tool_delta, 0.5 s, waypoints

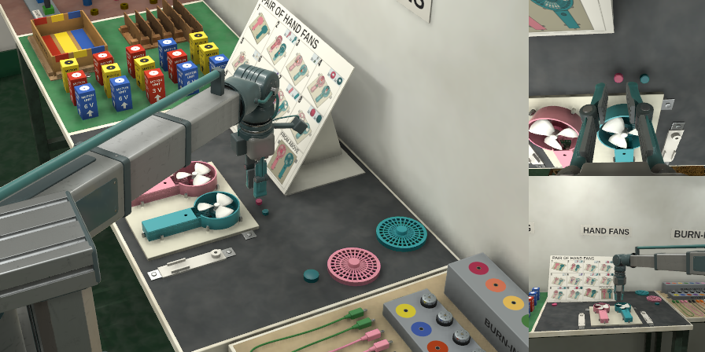R -26 1034 1436, -1 100 0, 42 0 -91, 23. Camera 1084, -1 58 82, 100 1 0

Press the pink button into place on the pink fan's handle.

R504504510501501501500
